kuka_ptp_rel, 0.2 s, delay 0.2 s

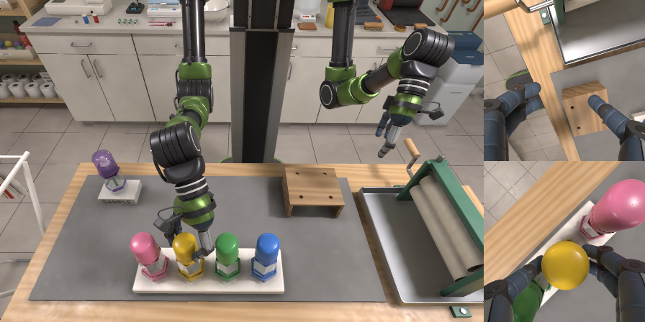R joints -2 32 85 18 -77 127, 738 -195 165, 26 -23 -94, -64 -77 0, 42, tips 0 -30 145, 12 29 146, -12 30 146. L joints 18 12 133 27 -110 158, 474 301 233, 0 -1 -100, 93 -37 1, 60, tips 0 40 146, 12 -38 146, -12 -38 147. Torso joints 671. Base. Camera 988 -83 734, -66 1 -75, 0 100 2

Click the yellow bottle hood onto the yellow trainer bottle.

R: PTP_REL {A1 0.00, A2 0.07, A3 -0.14, A4 0.00, A5 0.05, A6 -0.01}
R: GRIP(26.9)
L: PTP_REL {A1 -0.02, A2 0.05, A3 -0.10, A4 -0.02, A5 0.02, A6 0.00}
L: GRIP(59.7)
